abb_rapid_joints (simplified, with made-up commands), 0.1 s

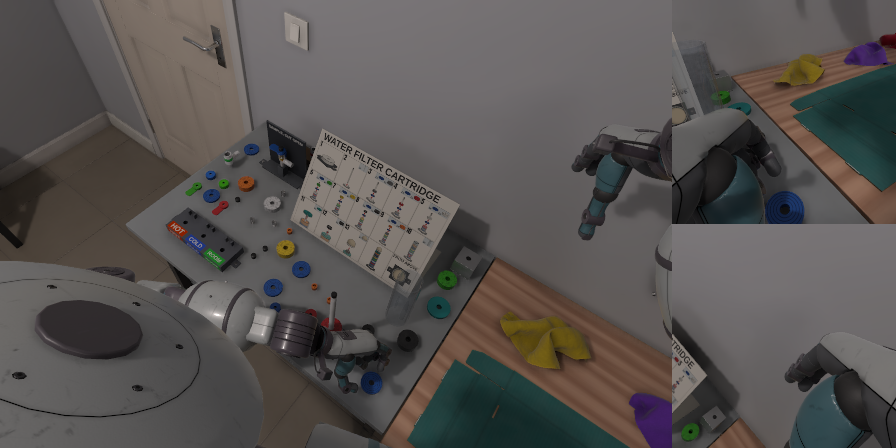R joints 85 66 -22 112 73 -105 30, 616 -438 566, 0 0 -100, 100 0 0, 119, tips 21 -14 152, 30 130 154, 6 130 155. L joints 58 29 -81 127 26 -59 66, 382 -191 64, -28 -38 -88, -81 58 0, 37, tips 22 -19 143, 23 -98 144, 9 -54 93. Torso joints 502. Base. Camera 69 -169 1063, 57 15 -81, 31 -95 4
T_ROB_R: MoveAbsJ [84.5,66.1,-21.7,112.2,72.7,-104.8,29.9], v10, fine, tool0;
T_ROB_R: g_MoveTo 119.0;
T_ROB_R: Set_thumb [21.3,-13.6,151.9];
T_ROB_R: Set_index [30.0,129.6,153.6];
T_ROB_R: Set_middle [5.7,130.3,154.5];
T_ROB_L: MoveAbsJ [58.5,29.3,-80.5,126.6,26.2,-58.9,66.1], v10, fine, tool0;
T_ROB_L: g_MoveTo 37.3;
T_ROB_L: Set_thumb [22.5,-18.6,142.7];
T_ROB_L: Set_index [22.7,-98.1,143.9];
T_ROB_L: Set_middle [8.9,-54.5,92.9];
Set_torso [501.7];
Set_base [0.0,0.0,0.0];

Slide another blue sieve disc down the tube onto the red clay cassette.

T_ROB_R: MoveAbsJ [84.4,66.2,-21.7,112.2,72.7,-104.7,29.9], v20, fine, tool0;
T_ROB_L: MoveAbsJ [56.5,29.2,-81.2,124.8,23.8,-56.9,65.9], v200, fine, tool0;
T_ROB_L: g_MoveTo 37.4;
T_ROB_L: Set_thumb [21.8,-18.0,142.0];
T_ROB_L: Set_index [22.6,-97.8,143.4];
T_ROB_L: Set_middle [8.9,-54.5,93.0];
Set_base [0.0,0.2,0.0];
